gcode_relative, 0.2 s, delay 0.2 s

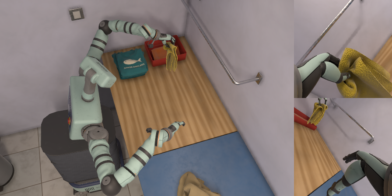R 534 -283 1042, 30 17 -94, 82 46 34, 81, tips 12 -10 103, 18 89 104, 3 89 106. L 652 267 1112, 36 0 -93, -93 8 -36, 9, tips 16 -31 104, 18 -52 104, 3 -53 105. Base. Camera 249 -884 2265, 12 56 -82, 98 -22 0

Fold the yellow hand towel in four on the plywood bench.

T2 G91 G1 X-15.1 Y-29.7 Z-1.5 A1.0 B1.3 C-0.2 S0.0
